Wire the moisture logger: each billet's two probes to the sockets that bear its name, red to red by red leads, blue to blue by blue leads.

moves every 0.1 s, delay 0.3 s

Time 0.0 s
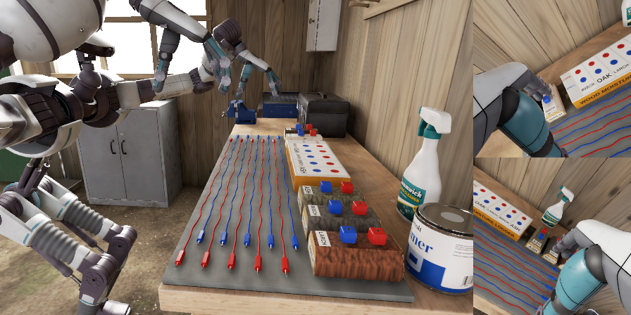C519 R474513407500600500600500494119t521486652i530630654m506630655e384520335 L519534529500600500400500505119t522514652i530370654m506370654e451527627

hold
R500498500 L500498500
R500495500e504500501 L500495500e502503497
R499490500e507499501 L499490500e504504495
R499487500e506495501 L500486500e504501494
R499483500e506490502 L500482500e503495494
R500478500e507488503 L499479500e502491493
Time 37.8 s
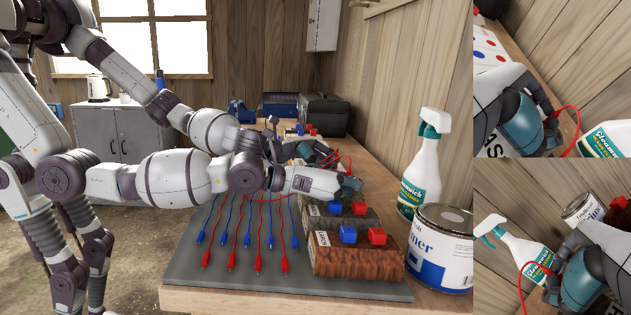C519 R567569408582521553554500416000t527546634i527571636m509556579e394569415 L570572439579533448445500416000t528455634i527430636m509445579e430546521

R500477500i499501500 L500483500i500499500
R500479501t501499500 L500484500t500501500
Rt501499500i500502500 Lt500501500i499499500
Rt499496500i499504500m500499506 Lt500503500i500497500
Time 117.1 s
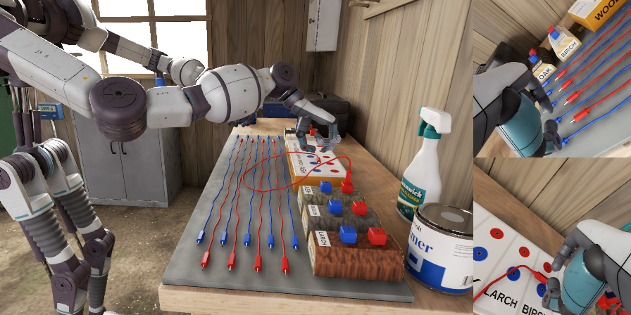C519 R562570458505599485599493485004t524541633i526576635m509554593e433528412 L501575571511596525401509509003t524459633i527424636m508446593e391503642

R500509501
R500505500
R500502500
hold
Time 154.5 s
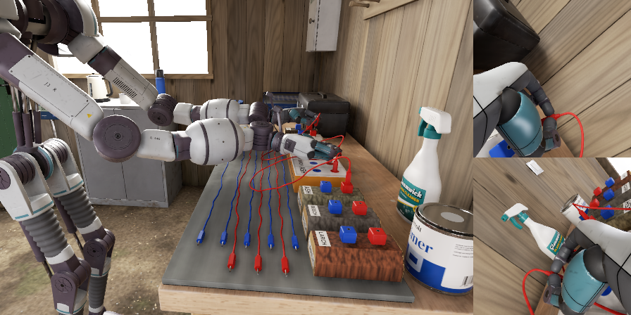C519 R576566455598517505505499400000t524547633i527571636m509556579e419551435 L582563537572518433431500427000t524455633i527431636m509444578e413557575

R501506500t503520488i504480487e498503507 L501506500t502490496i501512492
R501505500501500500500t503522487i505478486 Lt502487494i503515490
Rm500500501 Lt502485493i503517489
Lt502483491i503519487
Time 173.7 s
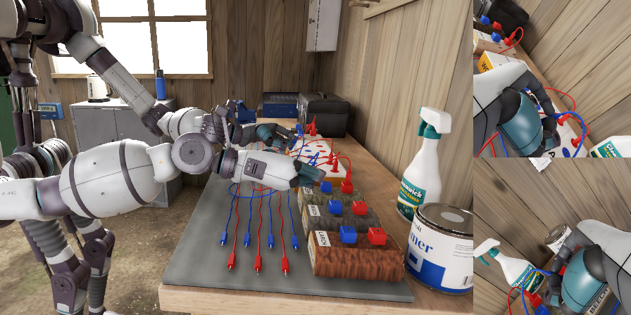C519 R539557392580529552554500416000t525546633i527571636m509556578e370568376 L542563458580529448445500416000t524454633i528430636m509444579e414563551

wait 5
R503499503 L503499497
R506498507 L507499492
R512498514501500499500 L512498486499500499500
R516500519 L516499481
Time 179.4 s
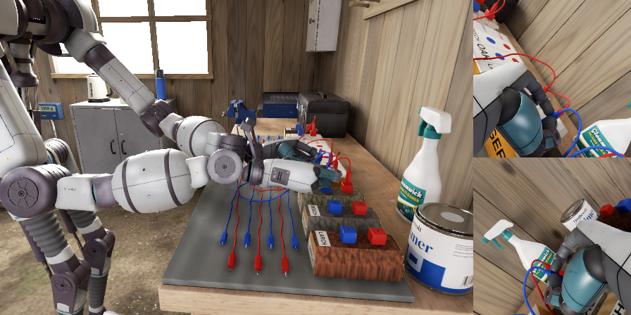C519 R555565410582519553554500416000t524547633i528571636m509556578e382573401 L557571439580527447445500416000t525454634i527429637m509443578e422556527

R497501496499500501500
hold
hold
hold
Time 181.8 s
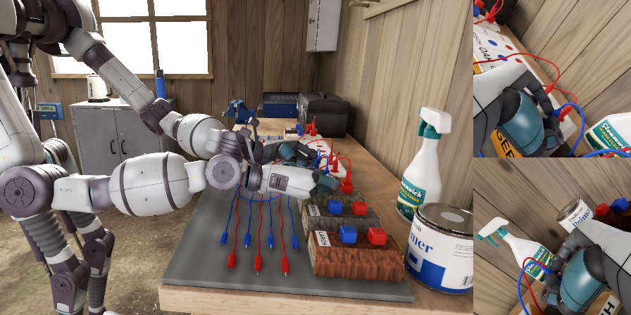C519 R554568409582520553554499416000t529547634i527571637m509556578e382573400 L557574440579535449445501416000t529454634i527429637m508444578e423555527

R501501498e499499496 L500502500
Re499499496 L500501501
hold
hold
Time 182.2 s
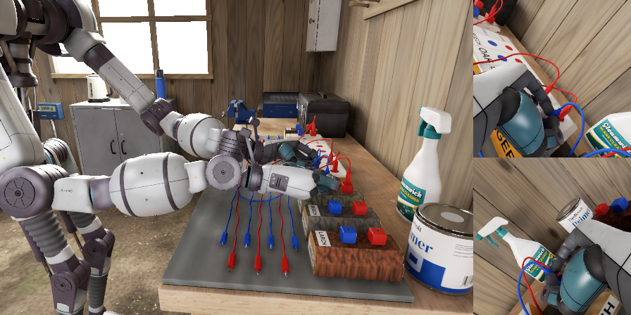C519 R554568409582521553554500416000t529546634i527571636m509556578e382573400 L557574440578536449445501416000t528454634i527429637m509444578e423556528

hold
L499504501
hold
hold
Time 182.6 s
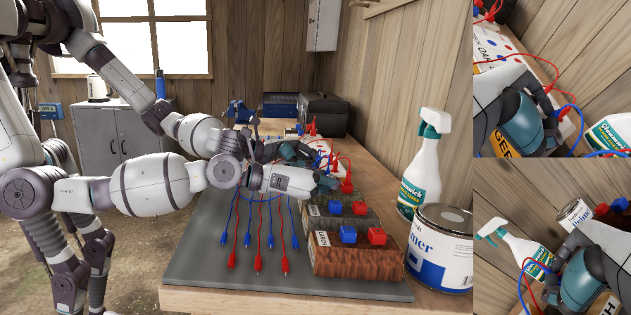C519 R554568409582521553554500416000t528546634i527571636m509556578e382573399 L557573440579534448445500416000t527454634i527429636m509444578e423556528

hold
hold
hold
hold
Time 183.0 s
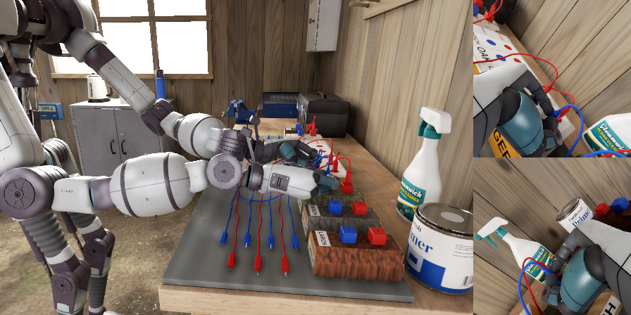C519 R554568409582520553554500416000t528546634i527571636m509556578e382573400 L557573440579534448445500416000t527454634i527429637m509444578e423556528

L499505502
Lt501483490i503517489
Lt500494497i501506497
L499505502t500501500i499500500
Li498499500
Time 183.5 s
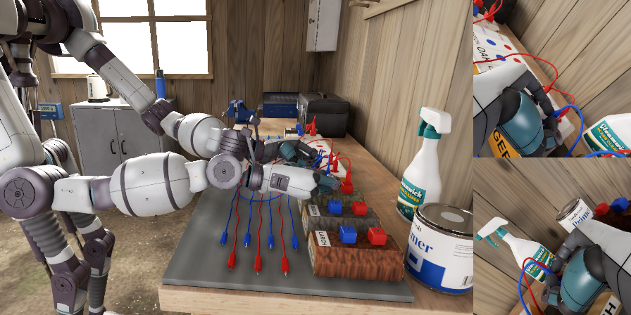C519 R554568409582520553554500416000t528546634i527571636m509556578e382573400 L557573440579534448445500416000t527454634i528430636m509443578e423555528

Lt499501500i499499500
Lt500501500i500498500
Lt500503500i500496500
Lt499507499i499494499m500502504
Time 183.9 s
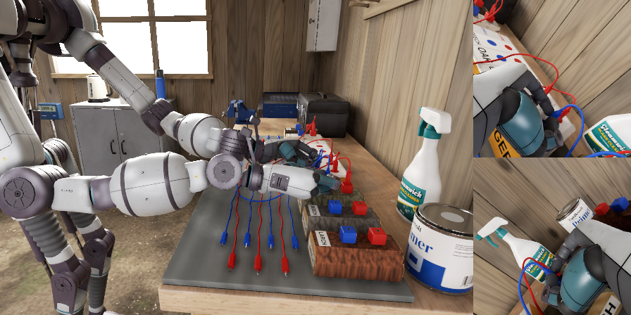C519 R554568409582520553554500416000t528546634i527571636m509556578e382573400 L557573440579534449445500416000t527456634i527428637m509444578e422556528

Lt498506499m500500507
Lt498503499i500498499m500504511
L500501500t498499500m500500513
L501490499m500499511
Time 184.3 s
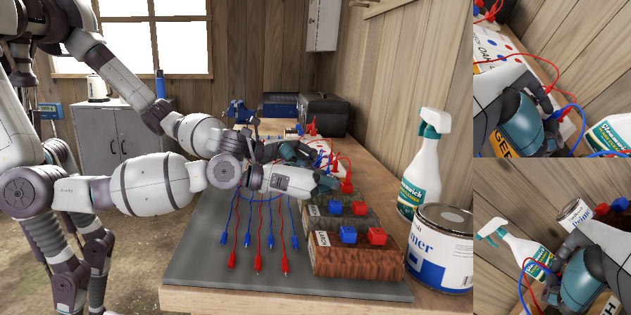C519 R554568409582520553554500416000t528546634i527571636m509556578e382573400 L557574440579535449445500416006t526461633i526423636m509445581e423556528

L502479498m499497511e506495503
L501481498m500499504
Lm500500499
Lm500501497
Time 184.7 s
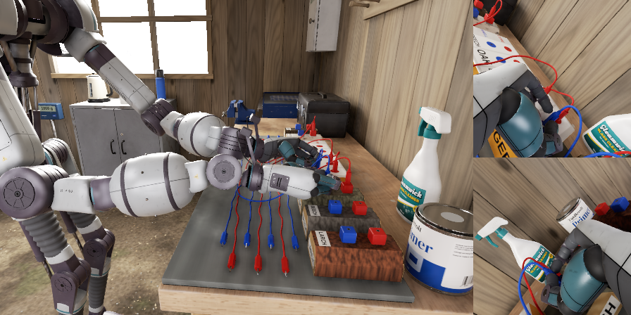C519 R554568409582520553554500416000t528546634i527571636m509556578e382573400 L557568440579534449445500416006t524460633i527423636m508445597e424555528

Lt500499500i500502500m500501497
Lt500495500i500505500
Li500505500
Li500505500m500500499
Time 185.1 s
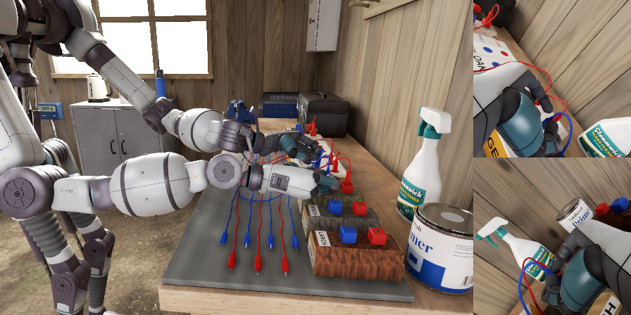C519 R554568409582520553554500416000t528546634i527571636m509556578e382573400 L557567440579534449445500416005t524460634i527424635m508446594e424554529

Lt500497500i501505500
Lt500497500i501505500
Lt500497500i501505500
Lt500496500i500504500
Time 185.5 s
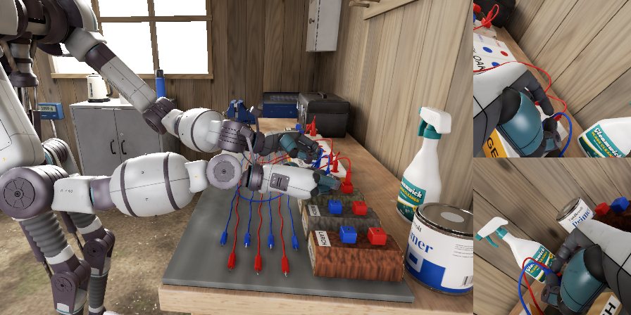C519 R554568409582520553554500416000t528546634i527571636m509556578e382573400 L557567440579534449445500416000t524455634i527429636m509446593e424554528

R500502499t501522485 Lt500496497i500504497m500500499
R500504500 L501503499t502488492i502512492m500500497
R501506500 L502505499t503480487i504519486m500501496
R501508499 L502507499t504477486i505521485m500500496
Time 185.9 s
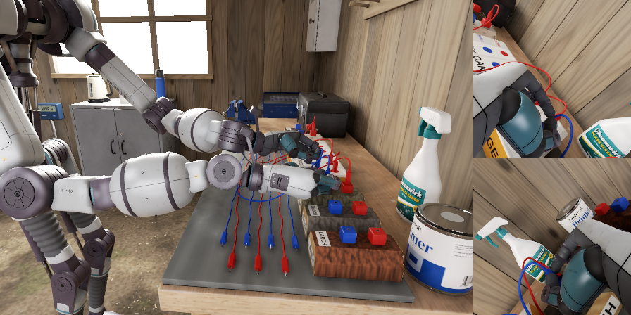C519 R554568409582520553554500416000t528546634i527571636m509556578e382573400 L557567440579534449445500416000t524454634i527432636m509446592e424554528

R500510498 L502509499m500500496
R499512498 L502511500m500500496
R498513499 L502513501m500500496
R499514500 L502514501m500500496
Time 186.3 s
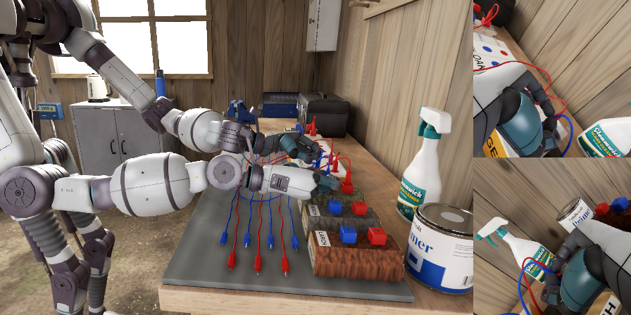C519 R554569409582520553554500416000t529546634i527571636m509556578e382572400 L557567439579534448445500416000t524454634i528432636m509446588e424554528

R499513501 L502515501
R500512500 L501514499i504520488m500500496
L501515498
R501512499 L502514496
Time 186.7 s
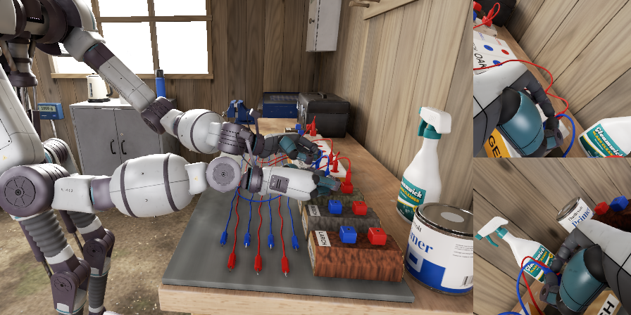C519 R554569410582520553554499416000t530547634i527571636m509556578e382573401 L557569440579534448445500416000t528455634i528433634m509446583e424554528

Lt499476485m500499498
Li503516493
L506508499m500498498
Lm500499499
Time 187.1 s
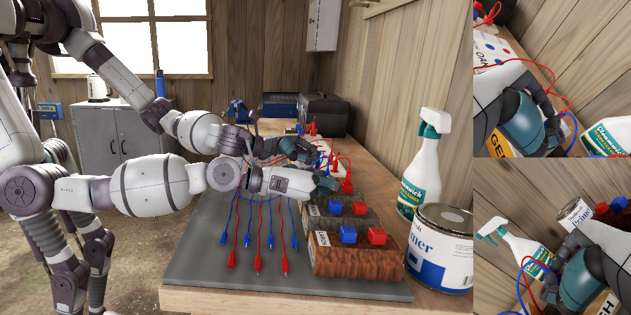C519 R554569410582520553555499416000t531547634i527571636m509556578e382573401 L556571440579534448445500416000t531452633i529438631m509445580e423555527

hold
hold
R501507499
R502504499 L506509498i503515492
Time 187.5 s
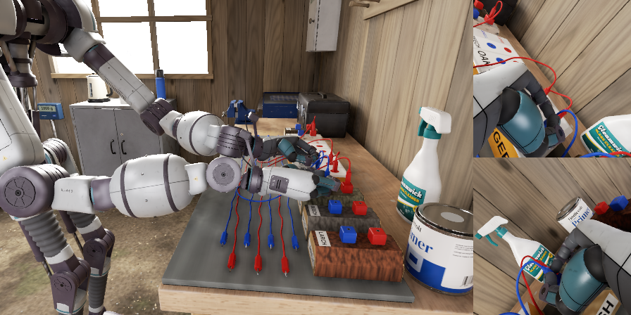C519 R554569410582520553555499416000t531547634i527571636m509556578e382573400 L556571440579534448445500416000t531452633i529438631m509444579e423555528

R502503499 L505509499
L505510500
L503510500
L502510499
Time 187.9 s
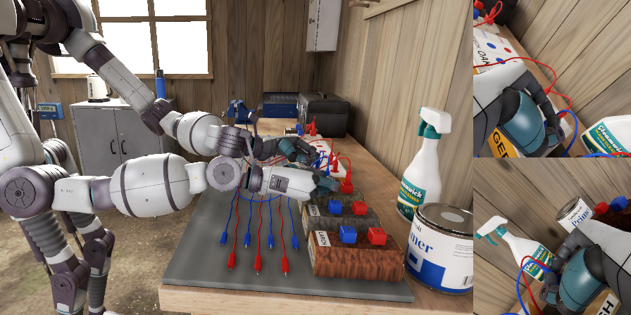C519 R554569410582521553554499416000t531547634i527571636m509556578e382573400 L556571440579534448445500416000t531452633i529438631m509444579e423556528

L502511498
L503511497
hold
L504511498
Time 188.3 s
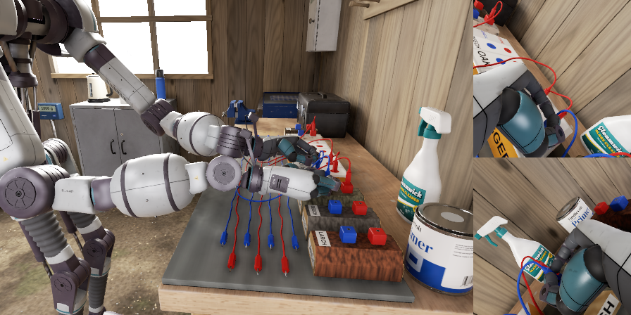C519 R554569410582520553554500416000t530547634i527571636m509556578e382573401 L556571440579534448445500416000t531452633i529438631m509444578e423556528

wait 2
Rt498518488i504482488 L502508499t496482489i502512494
Rt498512493i503487493 L501507500t498484491i502510496
Rt499504498i501495498 L500507500t497489493i501505498m500501503
Rt501500500i500501500 L500507500t495499497i499495502m500502509
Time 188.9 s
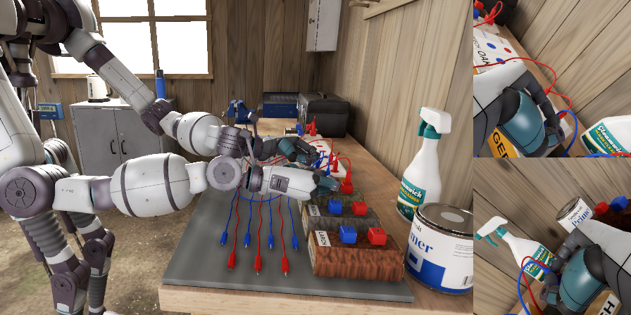C519 R555569410582520553554500416000t530547634i527571636m509556578e382573401 L556570440579534448445500416000t531452633i529438631m509444578e422556528

R501505500500500501500t501500500 Lt494505500i498488504m500501508
Rt500500499i499502500 Lt494506500i498488504m500501510
Rt500499499i500502500 Lt494507501i498490504m500500507
Rt499497500i499504500 L502505499500500500500t498504500i498492503m500501504
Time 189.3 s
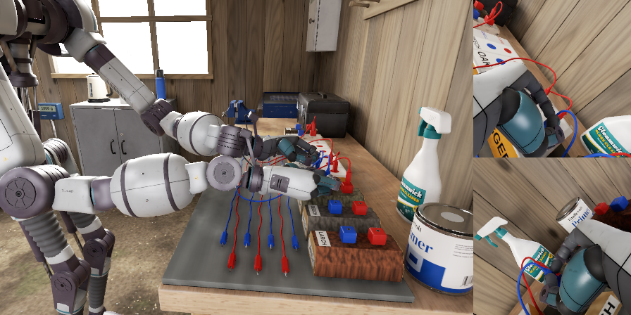C519 R554569409582520553554500416000t530545634i527571636m509556578e382573401 L556570440579534448445500416000t529453633i528435632m509446586e422556528

Rt500496500i500505500 Lt499501500i499498501m500499502
Ri500503500
Rt500497500i500501500
Rt499498500i499501500m500499502 Lt500501500i500500499m500500501
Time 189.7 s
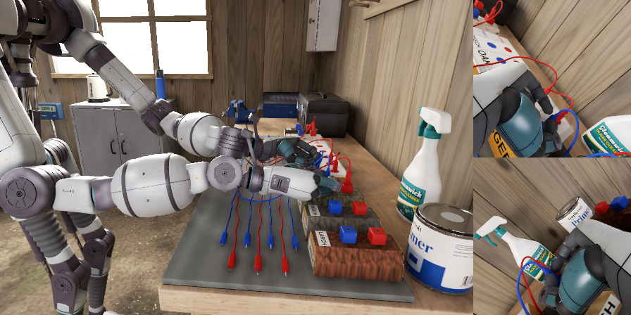C519 R555569409582521553554500416004t530542634i527576636m509556578e382573401 L557571440579534449445500416004t524459633i526424636m509446592e422556528

Rt497499500m500499507 Lt500502500i500499499
Rt496499500i500501500m500501508
Rt496500500i500500499m500500507
R499502499t497500500m500500507 L499503500
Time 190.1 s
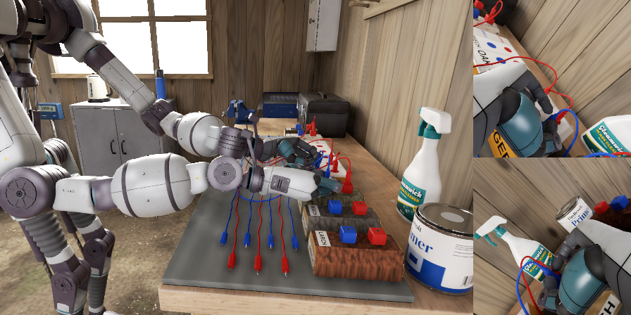C519 R555569409582521553554500416006t528540633i526577636m509555582e382573401 L557571440579534449445500416004t524460633i526424635m509446593e422556528

R496501497t498500500m500499506 L496501502e500501505
R492500495m500499505 L492499505e498503510
R487497493m500500502 L488495508e495506514
R484492490m500500501 L485491511e493507517
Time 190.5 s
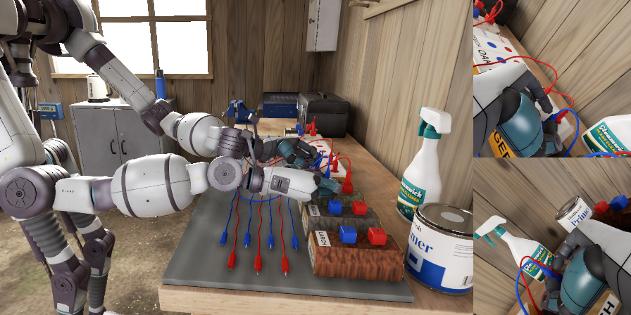C519 R554570409582521553554500416006t525540633i526577635m509555591e382573400 L555571441579534449445500416005t524460633i526423635m509446593e422556529

R484487489499499501500m500500501 L486484512501501501500e496505519
R486482490496498502500 L488478513503502501500e499501521
R485480487492496505500 L489475521507504503500e503497532
R483481484488494507500t499501500i500499500 L487474529512507505500t500499500i500501500e506493543
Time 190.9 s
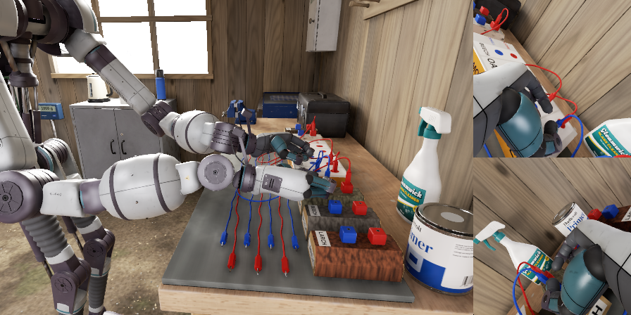C519 R547565404582522553555499416006t525540633i526577635m509554593e376573394 L549565445578535448445501417005t524460633i526423635m509446593e420559536

R481484483485493508500t499502499m500500499 L486477536515509506500t500497499m500500499e506489550
R480486483485493509500t500503499i501497499m500500496 L486481539515509507500t500499500m499500500e505486552
R479489481485493509500t501500500i500499500m499500500 L487485543515509507500t500498500i500501500m500500499e505483553
R479493480485493510500t500501499i500498499m499500500 L487489545515509507500t501497499i501503499m500500496e503481554
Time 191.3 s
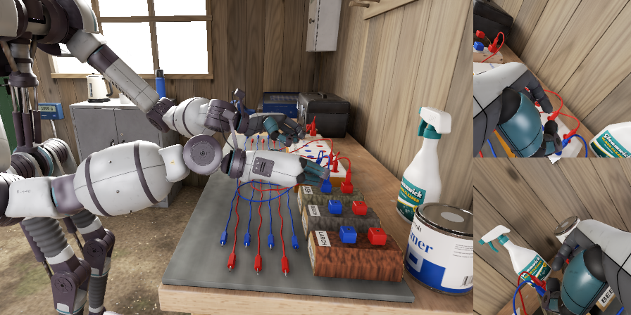C519 R541558399576537554560491421005t524540633i526577635m509554593e372564373 L544556456571547449438510422004t524459633i526424635m509446593e422556553

R480494480485493510500t500499501i500500501m500500503 L487491546515509507500e501478554
R481492480485493509500 L488491547515509506500t500501500i500500501m500500501e499475553
R480496480485492509500 L488494548515509507500e497473552
R480498480485492509500 L488497549515509507500i499498501e495472551
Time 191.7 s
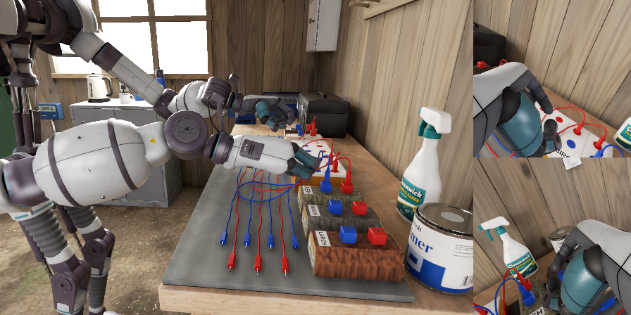C519 R531554390563560548570482431003t524542633i527575635m508554592e368549351 L537551478558567454426520436000t525456632i527426634m509446589e423548576

R480498480485493509500 L488497549515509507500e493471549
R481499481486493509500 L489499550515509507500e491470546
R481500481486493509500 L489501550515509507500e489470544
R481501481485493509500 L489502550515509507500e487470541
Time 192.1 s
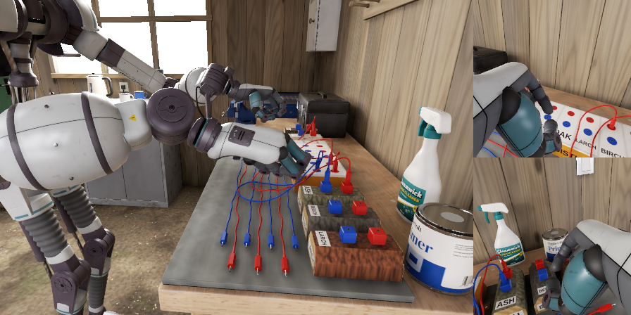C519 R521554381550577538579477444003t524541634i527575636m509554593e365532337 L531550499546581464417525451003t524459633i526424636m508446592e420537597

R481503481485494509500 L489504549515508507500e486470538
R482503481485494509500 L489504548515508507500
R482505482485493509500 L489507548515509507500
R482507483486493509500 L490509547515509507500
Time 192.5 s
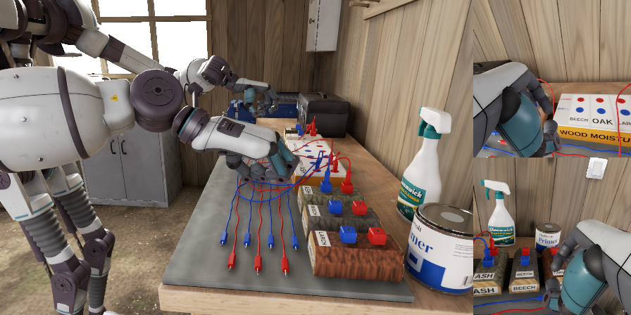C519 R513555372537590524587476457003t524541634i527575636m509554593e362519329 L525551521534591478409526468003t524459633i526424636m508446593e415524615

R483507483486493509500 L490510546515508507500e485476526
R484509483485494509500 L491511545515508507500e485476523
R485511484485494509500 L491513543514508507500e485480520
R485511485485494509500 L492515541514508506500e486484517
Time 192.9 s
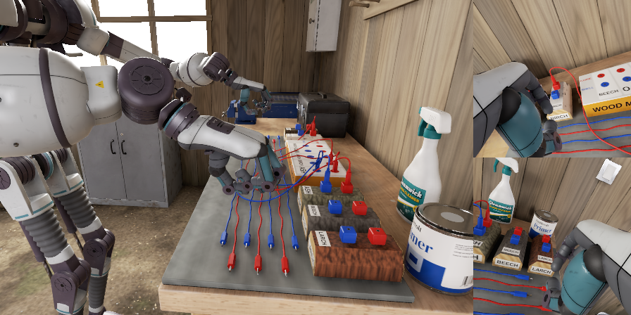C519 R505558364525596508593478469003t524541634i527575636m509554593e359511325 L520555540524597494404523483003t524459633i526424636m508446593e407513628

R485516487486493509500 L492521539515508507500
R487516488486493508500 L494521535514508506500
R490518489487495507500 L495524528512507505500
R491522491490496506500 L495528522509505504500
